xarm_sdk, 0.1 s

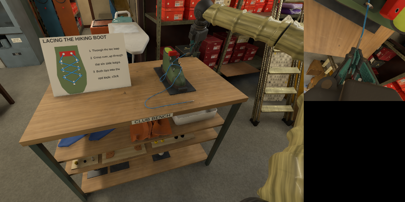R 839 -575 172, 35 -22 -91, 94 12 33, 2. Camera 130 -31 471, 72 -28 -63, -36 -93 0
arm.set_servo_cartesian([839.0, -575.0, 171.7, 159.9, 14.1, 92.1])
arm.set_gripper_position(14)

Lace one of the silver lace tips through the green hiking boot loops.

arm.set_servo_cartesian([847.7, -625.1, 178.8, 159.9, 14.1, 92.8])
arm.set_gripper_position(0)
